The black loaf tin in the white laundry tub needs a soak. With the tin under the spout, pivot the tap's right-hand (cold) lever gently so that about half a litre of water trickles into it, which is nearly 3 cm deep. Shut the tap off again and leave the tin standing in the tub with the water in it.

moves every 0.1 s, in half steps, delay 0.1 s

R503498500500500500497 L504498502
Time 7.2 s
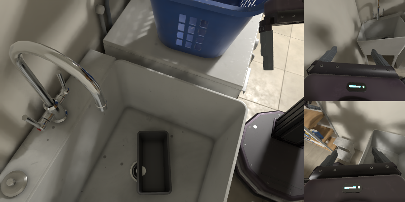C561 R573586320512561421401504488110e612580424 L640588219405532500514541590110e760605250

R495504494504498502500 L503498503
R480514483510494502489 L499498506
R463530468517494504500 L498500510
R446544457521494506482 L496500517
R437556456520498509500 L494500524
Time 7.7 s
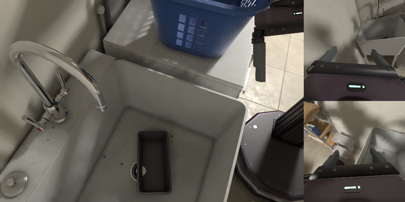C561 R567591314513568428401503485092e603574421 L640588220405532500514541590110e760605250

R437564461516504513488 L493498529
R439572473514508514500e456484466 L494496534
R441578482516510516487e459492469 L492496538
R443584490517510517500 L491498539
R445586496517510517492 L489500540
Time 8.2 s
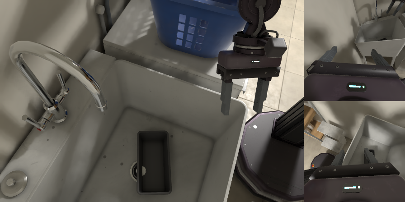C561 R549611306502580440401494488063e588566412 L637587228405532500514541590110e760607251

R447588502518512519500 L489500540
R448590507518512519500 L491498539
R452592511518510519500e473500473 L491498536
R454592517518510519500e473504471 L491498533
R458586519517508517500e473502468 L493498529
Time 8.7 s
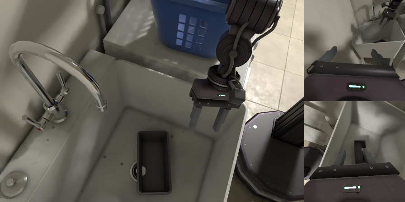C561 R534637307484588455402480495055e580563404 L633588239405532500514541590110e758609251

R464580519516508516500e474502469 L496498524
R470570520514508514500 L498498517
R476556518512506511500 L500498513
R487536513508502506500
R497512505 L503498503
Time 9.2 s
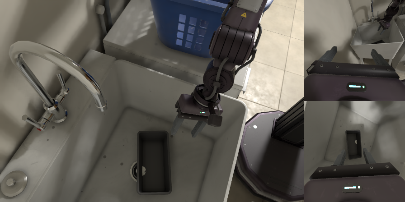C561 R525657311471591469405469497055e574564397 L632588244405532500514541590110e756610251

R501500502500502503500
hold
hold
hold
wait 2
R504496502 L505498503
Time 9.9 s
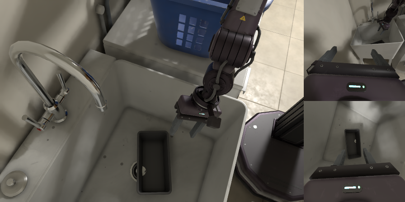C561 R525658311470590469405468498055e573564396 L632588244405532500514541590110e756610251

hold
R504496502
hold
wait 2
Re494490489
Re494482489
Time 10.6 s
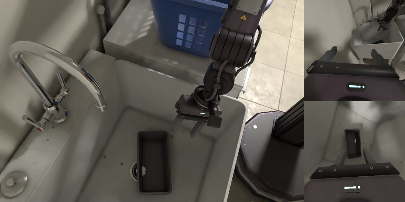C561 R525657312470590469405468498055e573564396 L632588244405532500514541590110e756610251

Re493476485
Re494478487
Re495480488
Re493476482
Re494476484
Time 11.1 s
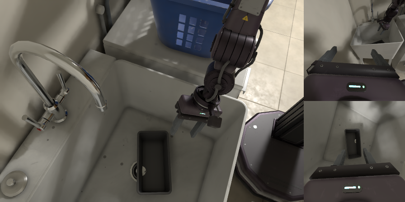C561 R525657312470590469405468498055e572558394 L632588244405532500514541590110e756610251

Re494480484
Re493478480
Re495478481
Re495476478
Re495474475
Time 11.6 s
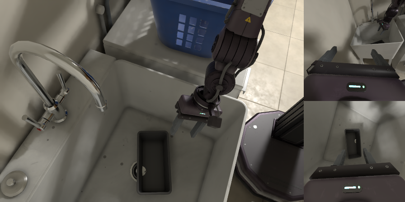C561 R525657312470590469405468498055e571550389 L632588244405532500514541590110e756610251

Re495474475
Re497474474
Re497472471
Re496472467
R501496502e496472464
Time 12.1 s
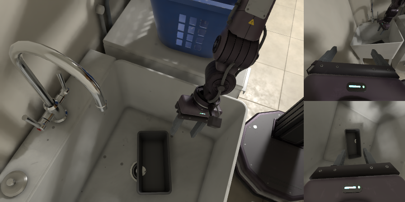C561 R525657311470590469405468498055e571542382 L632588244405532500514541590110e756610251

Re499472462
Re500472456
Re500472453
Re502472449
Re502474443
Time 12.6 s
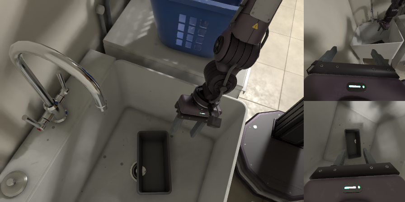C561 R525657312470590469405468498055e571533371 L632588244405532500514541590110e756610251

Re504476442
Re504480439
Re506482435
Re508486434
Re508492444
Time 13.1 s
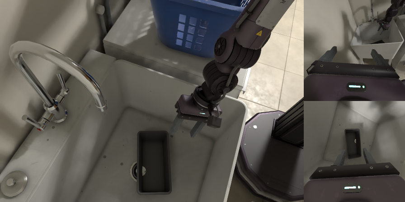C561 R525657312470590469405468498055e572526355 L632588244405532500514541590110e756610251

hold
hold
R503498503
hold
hold
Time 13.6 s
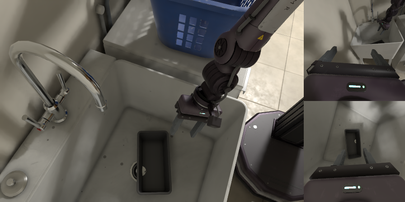C561 R525657312470590469405468498055e573525348 L632588244405532500514541590110e756610251

R503500500 L503500500
R503506500e499510496 L503506500e496512501
R501516502e499520496 L504518502e496522501
R501526502e500530497 L504528502e497530500
R503534500e499540498 L503536500e499536498
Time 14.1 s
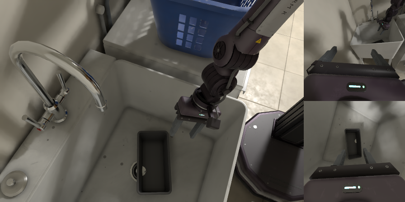C561 R525660312470590469405468498055e573527347 L632591244405532500514541590110e756613252

R503542500e497546500 L503544500e501544502
R503548500e494550499 L503548500e501546504
R503546503e494550499 L504546502e500544503
R503540503e497544500 L503540503e500542500
R503536500e499542498 L503538503e499540498
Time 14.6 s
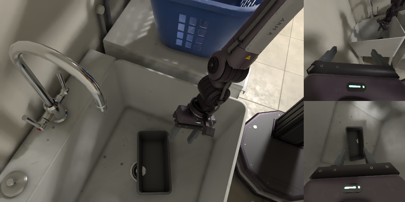C561 R525672312470590469405468498055e572539348 L632602244405532500514541590110e757624252

R503538500e499542498 L503538500e497540500
R501536502e499542498 L503538500e497540500
R501538502e499542498 L503538500e499540498
R501536502e500540497 L504536502e499540498
R503536500e499542498 L504538502e499540498
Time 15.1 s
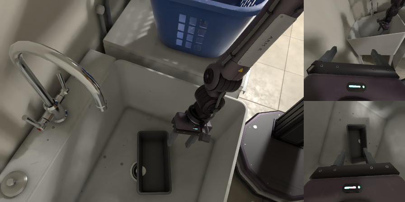C561 R525683312470590469405468498055e572550348 L632614244405532500514541590110e757635252

R503538500e499542498 L503540503e497540500
R503536500e499542498 L501538502e497540500
R501536502e499540498 L501536502e497538500
R501534502e499538498 L503534500e499536498
R501534502e500540500 L504536502e499538498
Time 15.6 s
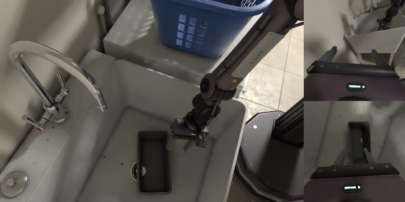C561 R525695312470590469405468498055e572561347 L632626244405532500514541590110e757646252

R501536502e500540500 L504538502e499540498
R504540502e499544498 L503540500e497542500
R503538500e499542498 L503538500e497540500
R503536500e499540498 L501536502e499540498
R501532502e502538499 L501534502e497538497
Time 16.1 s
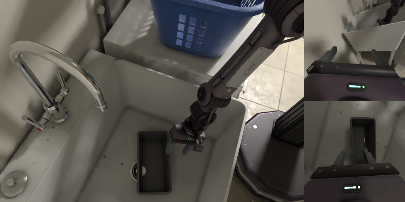C561 R525706311470590469405468498055e573572348 L632637244405532500514541590110e757658252

R501526502e506534498 L503528500e495536494
R503516500e504524499 L504518502e495524494
R503506500
hold
hold
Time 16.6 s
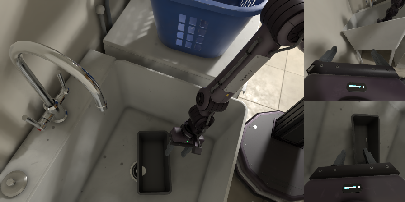C561 R525712311470590469405468498055e574579348 L632642244405532500514541590110e756665251

hold
hold
R495514507506500501500e489516506
R489528512510500502495e480530514
R484542508508502504500
R480548501507502502489
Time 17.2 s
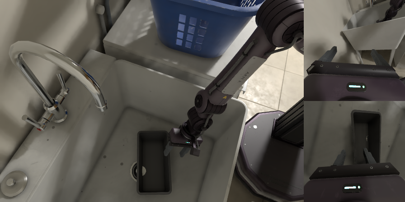C561 R524715313469591473406467496055e571582349 L632642244405532500514541590110e756665251

R482550494
R484544490500500500496 L503500500
R488536492
R492526494
R497512497
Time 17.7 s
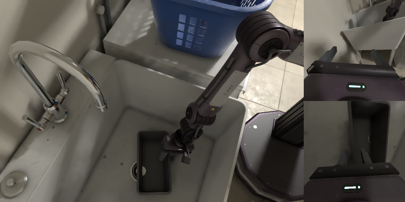C561 R519728311469592476406467496040e565595349 L632642244405532500514541590110e756665251

hold
hold
R501498502500500500460
hold
hold
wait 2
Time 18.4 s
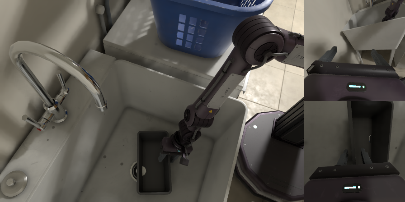C561 R518730311469592476406467496040e564597348 L632642244405532500514541590110e756665251

hold
hold
hold
R500494500
R498488501
R494478502
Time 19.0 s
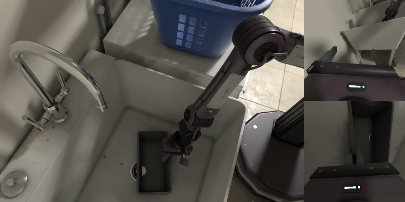C561 R518730311469592476406467496010e564597349 L632642244405532500514541590110e756665251

R493472504
R488466502500500503500
R490464503
R490466503
R494478502
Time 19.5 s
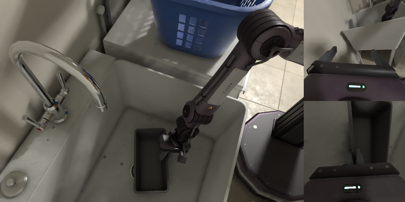C561 R515724311469592476406467496010e566592349 L632642244405532500514541590110e756665251

hold
R501494502
hold
R500494503500502503500
R488496507498508504500
R473498512500516503500
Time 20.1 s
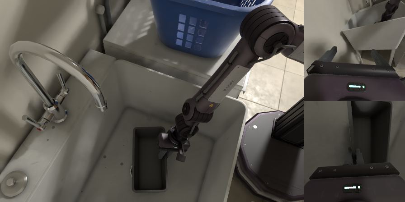C561 R514721312469592476406467497010e567590349 L632642244405532500514541590110e756665251

R457498517498526501500
R444496520498532501500e489524499
R440496524500534503500e488528495
R441498523500534503500e488532495
R451508520500528503500
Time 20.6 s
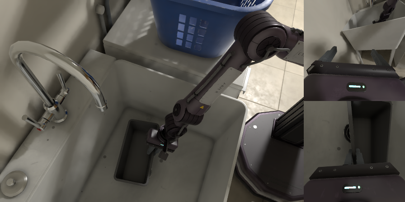C561 R501722316464592485408467520010e565595350 L632642244405532500514541590110e756665252

R463516515500520503500
R481524511500510503500
R495528504500504500530
R503518500
hold
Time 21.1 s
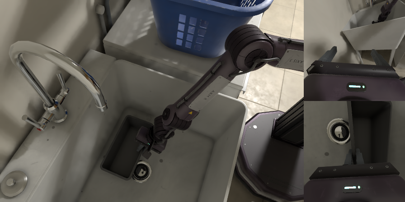C561 R492729320462592491412468536010e562605349 L632642244405532500514541590110e756665251

hold
hold
hold
R501498502
hold
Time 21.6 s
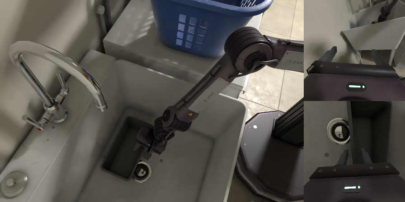C561 R493729320462592491412467536040e562606348 L632642244405532500514541590110e756665251

hold
R515478511507502499500
R526454525515504496500
R532430536519508495500
R530416548520514493500
R510412556516522494500
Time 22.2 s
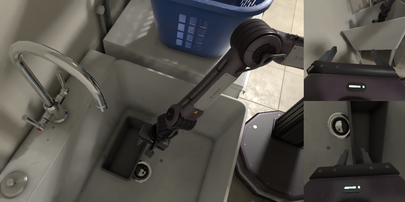C561 R497721324464593501413466535040e564597348 L632642244405532500514541590110e756665252

R492418556510530497500
R486430548504534499500
R482440538500536503503
R479446531498538504500
R475446529498538507500
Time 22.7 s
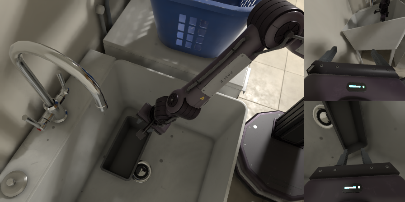C561 R495701337469594517425465556040e570585351 L632642244405532500514541590110e756665251

R472448526496536508500
R472448523495536509500
R471446521495536512500
R467444520494534515500
R464442517494532518500
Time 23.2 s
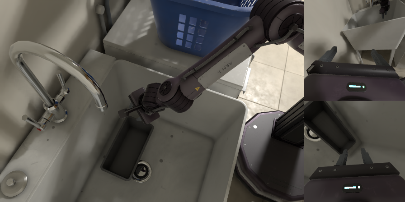C561 R487686344468592524452463580043e571583352 L632642244405532500514541590110e756665251

R465440514494532518500
R463440512493530519500
R461440512492528522500
R458438509492528525500
R458436506490526526500
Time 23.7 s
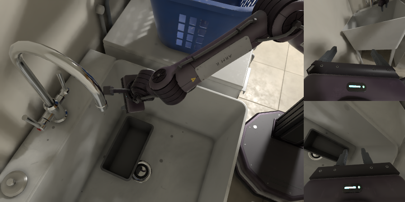C561 R477672347461588528481463591043e571582353 L632642244405532500514541590110e756665251

R459434503489524527500
R457430502487520529500
R456428500485516528500
R455426496483514530500
R454424491483512530500
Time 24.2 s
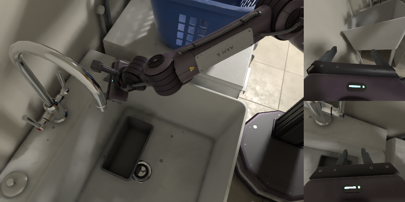C561 R463652348445578528513475596043e572581353 L632642244405532500514541590110e756665251

R456422487482510531500
R458424483480506529500
R463430484479502525500
R470440486481502521500
R477452488484500516500
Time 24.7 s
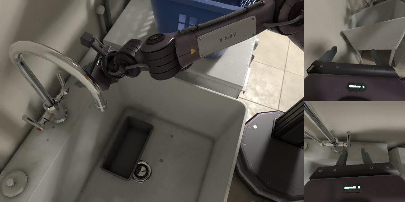C561 R451633344427566520525498597043e573580356 L632642244405532500514541590110e756665252

R489472493492500509500
R499490498
hold
hold
hold
hold
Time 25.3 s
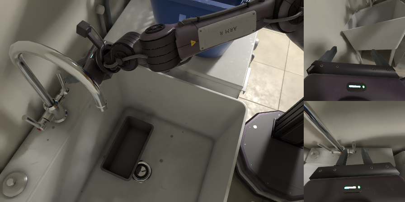C561 R447626342423561516525507597043e573580357 L632642244405532500514541590110e756665251

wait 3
R489510506498498501500
R472524507495498504493
R458534509495498504500
R454536510498498504489
R461530509
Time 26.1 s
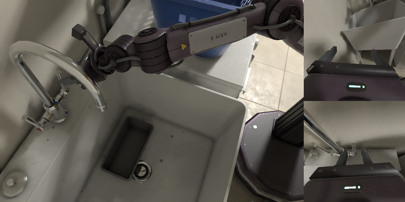C561 R441631343422560514524509597037e569586355 L632642244405532500514541590110e756665251

R470520507
R485508504
R500500503
hold
R507498502500500500468
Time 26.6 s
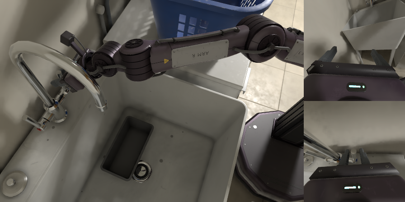C561 R433637345421560513523510597032e565596350 L632642244405532500514541590110e756665252

hold
hold
hold
R504496502
hold
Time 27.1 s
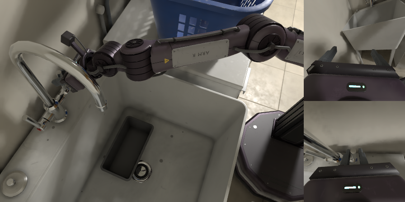C561 R434637345421560513524509597019e565596350 L632642244405532500514541590110e756665252

hold
R505496503
hold
R510496502504498499500
R516496500505498496500
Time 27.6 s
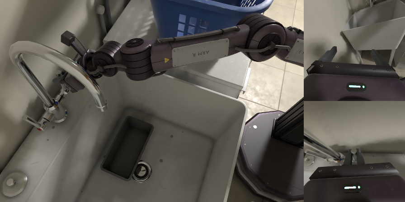C561 R434637344421560512523511597013e565596350 L632642244405532500514541590110e756665251

R523498496508498494500
R532500494508496491500
R535502495508496491500 L506498501
R535506495509498490500
R535508495511498488500
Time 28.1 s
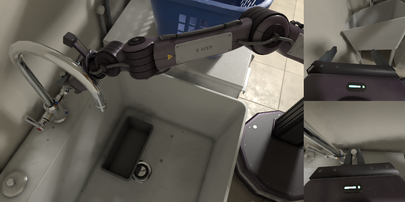C561 R437637343422562512521508597013e566592352 L632642244405532500514541590110e756665252

R533510496511498488500
R530512496511500488500
R530514496511502488500
R524512498
R516508500505500493500
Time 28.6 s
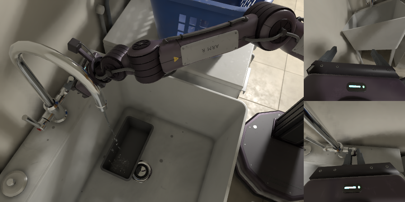C561 R442640341426565514520502598013e568589352 L632642244405532500514541590110e756665252

hold
hold
hold
hold
hold
